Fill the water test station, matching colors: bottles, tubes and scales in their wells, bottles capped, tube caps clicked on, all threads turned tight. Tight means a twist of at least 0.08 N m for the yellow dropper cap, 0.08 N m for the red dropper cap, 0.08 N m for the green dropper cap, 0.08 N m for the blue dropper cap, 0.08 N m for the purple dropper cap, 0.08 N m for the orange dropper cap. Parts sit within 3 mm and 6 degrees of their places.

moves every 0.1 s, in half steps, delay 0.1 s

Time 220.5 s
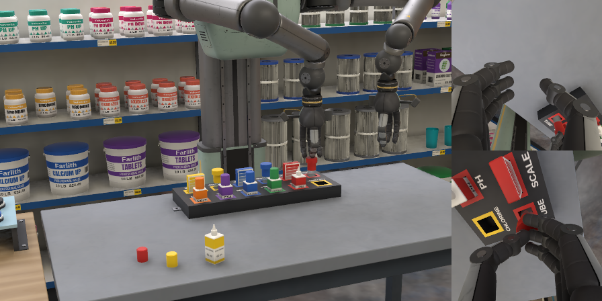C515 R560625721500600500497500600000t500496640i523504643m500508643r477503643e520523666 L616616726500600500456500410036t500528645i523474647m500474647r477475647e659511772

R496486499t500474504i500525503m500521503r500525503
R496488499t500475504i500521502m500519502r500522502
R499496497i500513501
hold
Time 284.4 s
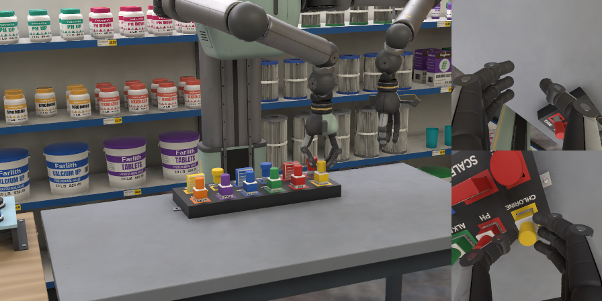C515 R564626702500600500599500513031t500476645i523519646m500524647r477519646e512524659 L616616726500600500456500410036t500528645i523474647m500474647r477475647e659511772

R501502498500384500500
R501502498500386500500i500503500m500499500
R499502497500388500500e514480509
R499504497500390500500r500501500e510490508
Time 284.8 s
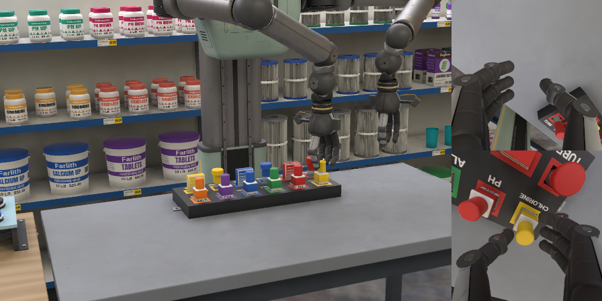C515 R564626702500600500554501584035t500473645i523525647m500526647r477525646e515517660 L616616726500600500456500410036t500528645i523474647m500474647r477475647e659511772

R499504497500390500500e503502503
R499502496500388500500e505498504
R499502497500388500500e505498504
R501502498498388499500e510492508
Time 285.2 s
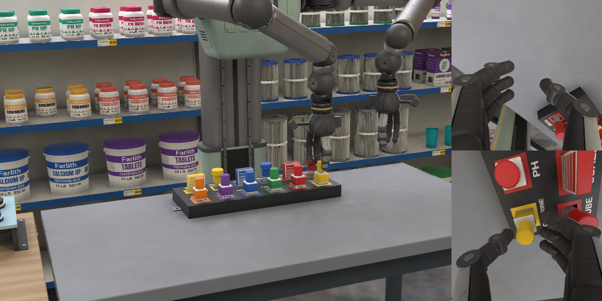C515 R564626702500600500463500593035t500473645i523526647m500526647r477525647e515516660 L616616726500600500456500410036t500528645i523474647m500474647r477475647e659511772

R501504498498388499500e508500507
R499504497500388500500e510496508
R499504496500388500500e510496508
R499502496500388500500e510496508
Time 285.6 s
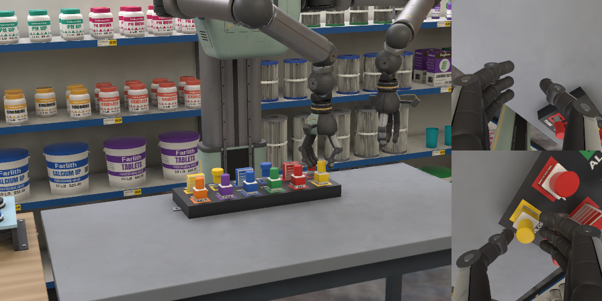C515 R564626702500600500410500544035t500473645i523526647m500526647r477525647e515516660 L616616726500600500456500410036t500528645i523474647m500474647r477475647e659511772

R499502497500388500500e510494508
R499502497498388499500e510496508
R501504498498390499500e508500507
R501504498500388500500e503502503
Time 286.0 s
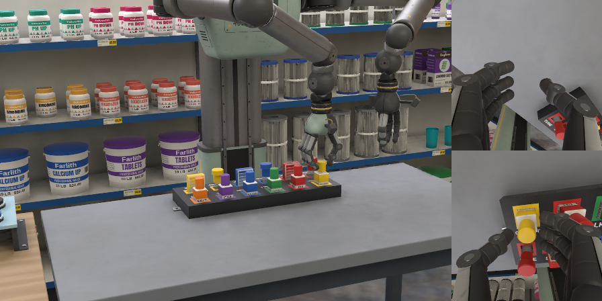C515 R564626702500600500408500461035t500473645i523526647m500526647r477525647e515515660 L616616726500600500456500410036t500528645i523474647m500474647r477475647e659511772

R499502496500388500500e505496504
R499502496500388500500t500504500i500497500m500496500r500497500e510496508
R499502497500388500500t500508500i500493500m500492500r500493500e508504507
R499504497500396500500t500511500i500490500m500489500r500490500e501514503
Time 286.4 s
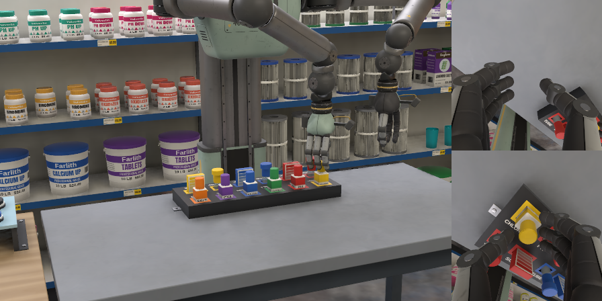C515 R564626702500600500479500402030t500475645i523523647m500523647r477523647e515516660 L616616726500600500456500410036t500528645i523474647m500474647r477475647e659511772

R499504497500410500500t500506500i500495500m500494500r500495500e503506503
R499502497500434500500t500506500i500495500m500495500r500495500
R501502498500468500500t500505498i500499499m500496498r500499499
Rt500514494i500494498m500491497r500494498
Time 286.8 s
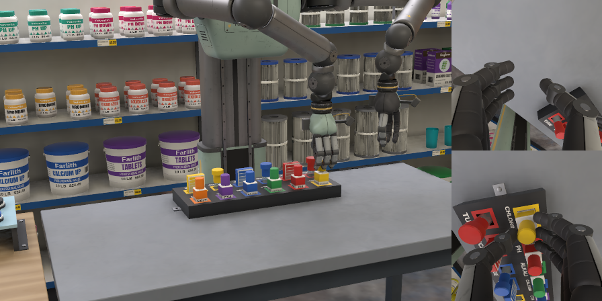C515 R564626702500600500526500404020t500481646i523517647m500519648r477517647e515516660 L616616726500600500456500410036t500528645i523474647m500474647r477475647e659511772

Rt500522489i500490496m500486494r500490496
hold
Rt500519491i500492497m500481493r500493497
R499504497500512500500t500514494i500497499m500478493r500497499
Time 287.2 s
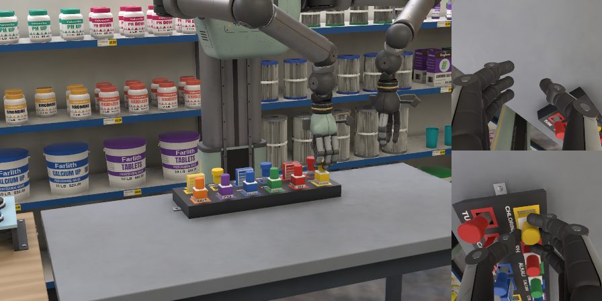C515 R564626702500600500527500404017t500487643i523508643m500522648r477508643e515516660 L616616726500600500456500410036t500528645i523474647m500474647r477475647e659511772

R498504499500542500500
R498502499502572501500t500512495i500500501r500500501
R501502498503596499500t500511496i500501501m500480494
R501504496501612498500t500510496i500502501m500483495r500501501
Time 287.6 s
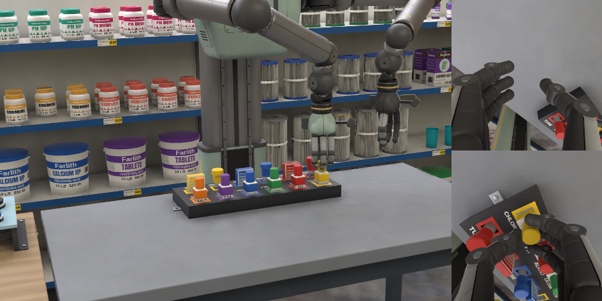C515 R564626702500600500488500401017t500487643i523507643m500522648r477507643e514519660 L616616726500600500456500410036t500528645i523474647m500474647r477475647e659511772

R501504498502616501500t500508497i500502501m500484496r500502501
R501504498502618501500t500506498i500503501m500486496r500503501
R501504496500616500500t500504498i500503501r500504501e502520507
R501504496500616500500t500503499i500504501m500487496r500504501e503510505
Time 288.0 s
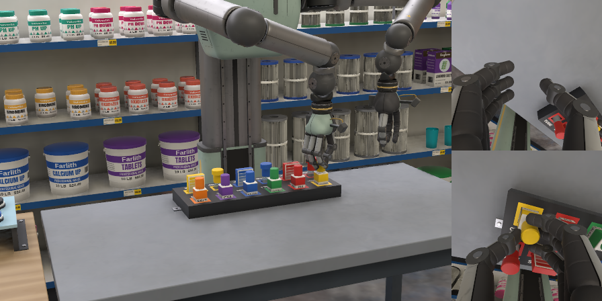C515 R564627702500600500411500455018t500486644i523509644m500521648r477509644e511528659 L616616726500600500456500410036t500528645i523474647m500474647r477475647e659511772

R499502496501618498500t500503499m500488497e507496504
R499504496503616499500m500486496e505500504
R499504496502618501500t500508497i500499500m500486495r500499500e507498504
R497504495502618501500t500509496i500499500r500499500e509498505
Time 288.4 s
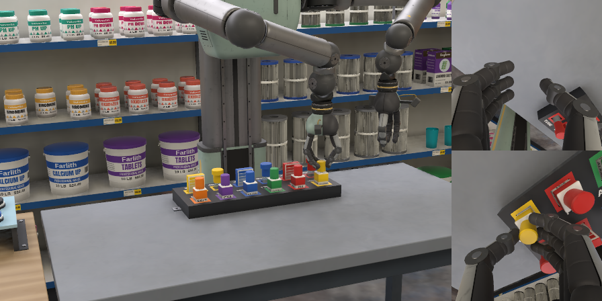C515 R564627702500600500405500532018t500483645i523512645m500519648r477512645e510528659 L616616726500600500456500410036t500528645i523474647m500474647r477475647e659511772

R497502497500616500500t500510496e509496505
R499502497500618500500e505500504
R499504497500616500500e505500504
R497504497502616501500e505502504
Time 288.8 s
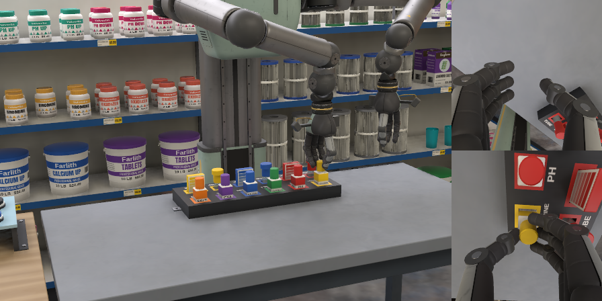C515 R564627701500600499465500594018t500484645i523511645m500520647r477511645e510528659 L616616726500600500456500410036t500528645i523474647m500474647r477475647e659511772

R497504497503614499500e505500504
R499504497501616498500e509494505
R499502497500618500500e510500508
R499502497502616501500t500508497m500486495e505500504
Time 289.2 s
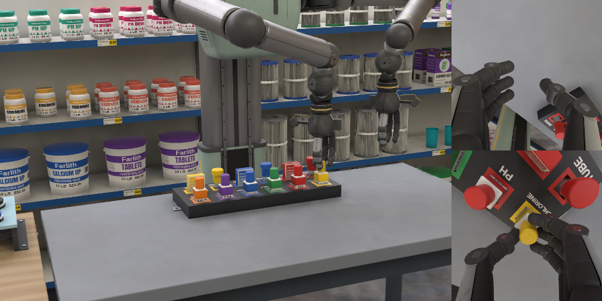C515 R563627701500600499551501586018t500484645i523511645m500520647r477511645e510528659 L616616726500600500456500410036t500528645i523474647m500474647r477475647e659511772

R499504497503616499500e505502504
R499504497502616501500t500505498m500491497e506506506
R498504499502618501500t500501500m500498500e507498504
R498504499500610500500t500499500i500501500m500501500r500501500e507498504
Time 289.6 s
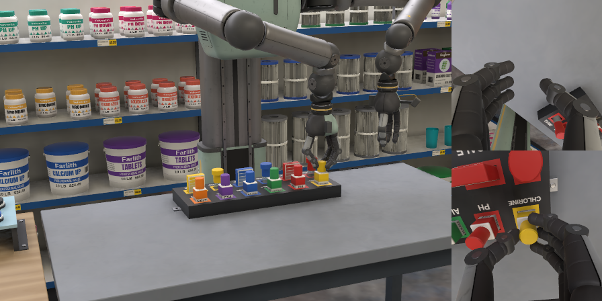C515 R563627702500600500600500503019t500483645i523511645m500520648r477511645e510529659 L616616726500600500456500410036t500528645i523474647m500474647r477475647e659511772

R500502500500592500500e506504506
R501502498500556500500t500499500i500502500m500501500r500502500e513488506
R501504496500494500500t500499500i500502500r500502500
R501504498500438500500t500496499i500505500m500504499r500505500e519472506
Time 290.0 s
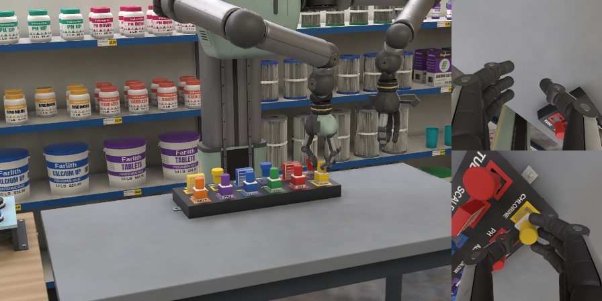C515 R563627702500600500592500462022t500482645i523512645m500522648r477512645e510528659 L616616726500600500456500410036t500528645i523474647m500474647r477475647e659511772

R501502498500406500500t500491499i500510501m500507499r500510501
R501502498500392500500t500491500i500511502m500506499r500511502
R501502496500386500500t500494500m500502499
R501502496500384500500i500505501m500499500r500506501
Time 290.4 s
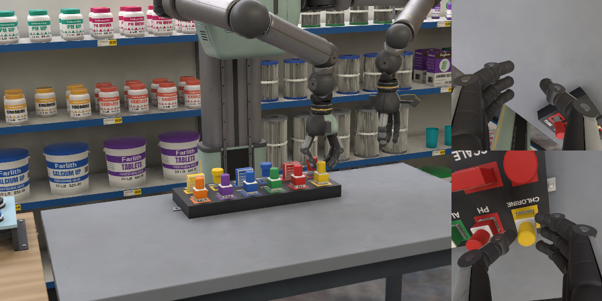C515 R564627702500600500595500532035t500475645i523521646m500527647r477521646e513522659 L616616726500600500456500410036t500528645i523474647m500474647r477475647e659511772

R499504497500386500500i500503500e516480510
R499504497500388500500i500502500e512488508
R499502496500390500500m500499500e512488508
R499502496500388500500e510498508
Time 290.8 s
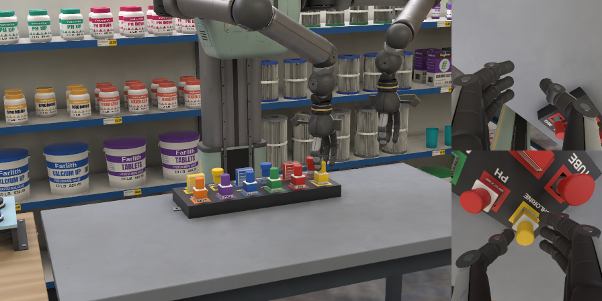C515 R564627702500600500527500596035t500473645i523525646m500526647r477525646e515517660 L616616726500600500456500410036t500528645i523474647m500474647r477475647e659511772

R499504497500388500500e510498508
R499504497500390500500e510498508
R501502498498390499500e510496508
R501502498498388499500e508498507
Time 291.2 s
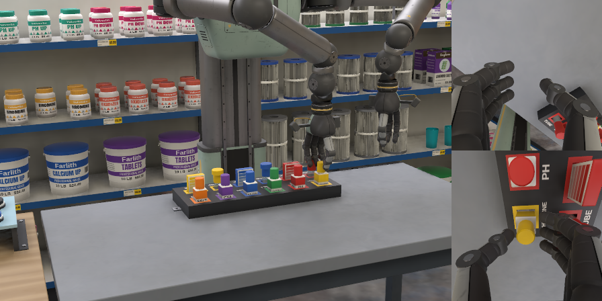C515 R564627702500600500455500589035t500473645i523525646m500526647r477525646e515517660 L616616726500600500456500410036t500528645i523474647m500474647r477475647e659511772

R499502497500388500500e503502503
R499504497500388500500e510496508
R499504497500390500500e510498508
R499502497500390500500e510496508
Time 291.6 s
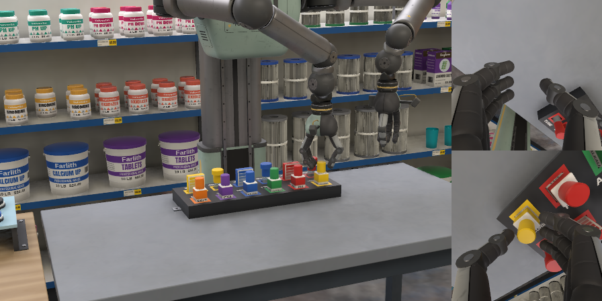C515 R564627702500600500403500525035t500473645i523525646m500526647r477525646e515516660 L616616726500600500456500410036t500528645i523474647m500474647r477475647e659511772

R499502496500390500500e505498504
R499504497498390499500e510496508
R501504498498388499500e508498507
R501502496500388500500e503502503
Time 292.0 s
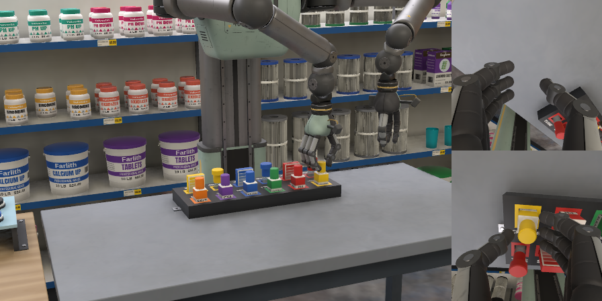C515 R564627702500600500417500444035t500473645i523525646m500526647r477525646e515516660 L616616726500600500456500410036t500528645i523474647m500474647r477475647e659511772

R499502496500390500500t500502500i500497500m500496500r500497500e510496508
R499504497500388500500t500506500i500494500m500493500r500494500e510496508
R499502497500394500500t500509500i500491500m500490500r500490500e508504507
R499502497500408500500t500511500i500489500m500489500r500489500e503504503
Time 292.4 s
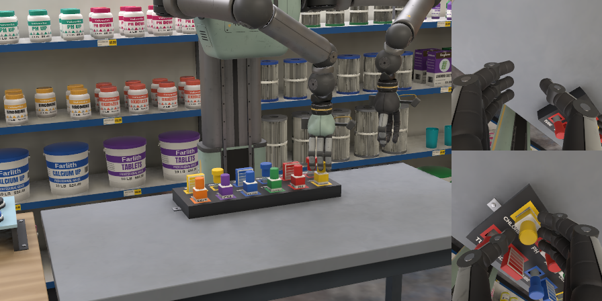C515 R564627702500600500486500401028t500476645i523522646m500522647r477522647e515516660 L616616726500600500456500410036t500528645i523474647m500474647r477475647e659511772

R499504497500444500500t500504499i500498499m500497499r500498499
R500504500500506500500t500512495i500495498m500493497r500495498
R500504500500562500500t500520490i500492496m500487494r500492496
R501504498500596500500t500522489i500490496m500484494r500490496
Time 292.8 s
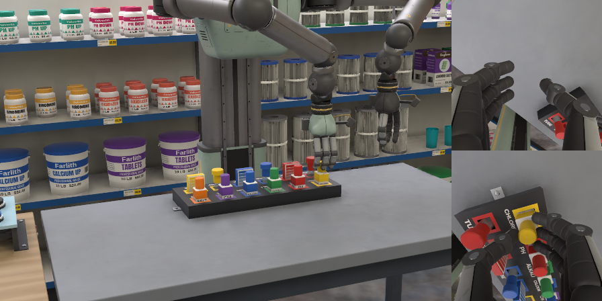C515 R564627702500600500506500400019t500482644i523515645m500519647r477515645e515517660 L616616726500600500456500410036t500528645i523474647m500474647r477475647e659511772

R501502496503612499500t500520491i500491497m500480493r500491497
R501502496503618499500m500477492e495532503
R501504498502616501500t500515493m500475491
R501504498500616500500i500498500m500473491r500498500
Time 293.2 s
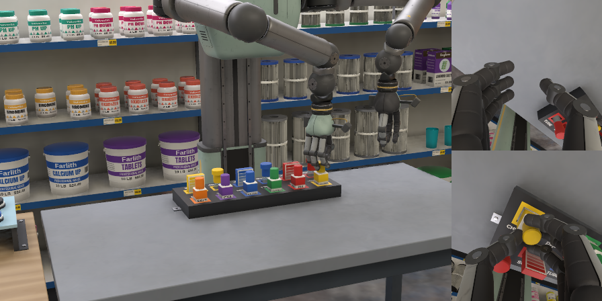C515 R564627702500600500430500429017t500488642i523505642m500523648r477505642e512524659 L616616726500600500456500410036t500528645i523474647m500474647r477475647e659511772

R501504496500618500500t500515493i500498500r500498500e500522506
R499504496501616498500t500516493e503504503
R499504496501616498500e505500504
R499504496503616499500e511492506
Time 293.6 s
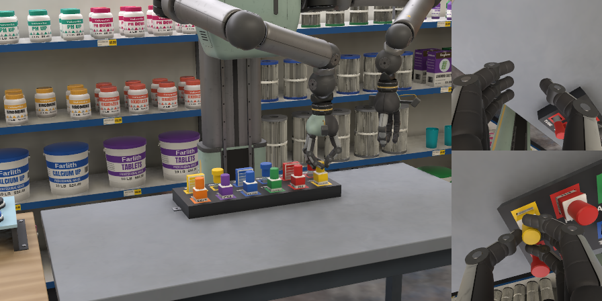C515 R564627702500600499402500520017t500488643i523503642m500522648r477503642e510529659 L616616726500600500456500410036t500528645i523474647m500474647r477475647e659511772

R499504496503618499500t500517492i500499500m500472490r500499500e507498504
R497504495502616501500e507498504
R499504497502618501500e506506506
R498504499500618500500e507498504
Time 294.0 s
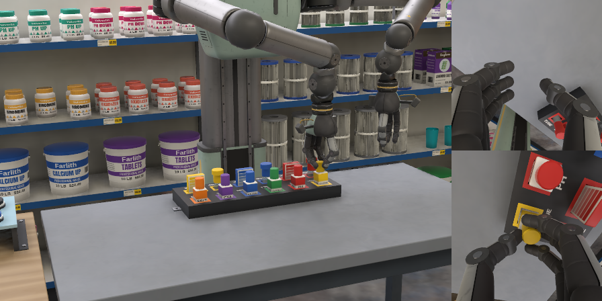C515 R564627701499600500445500583017t500488643i523503642m500522648r477503642e510528659 L616616726500600500456500410036t500528645i523474647m500474647r477475647e659511772

R498504499501618498500e505502504
R498504499501618498500e507498504
R498504499500618500500e510500508
R498504499502616501500e510498508
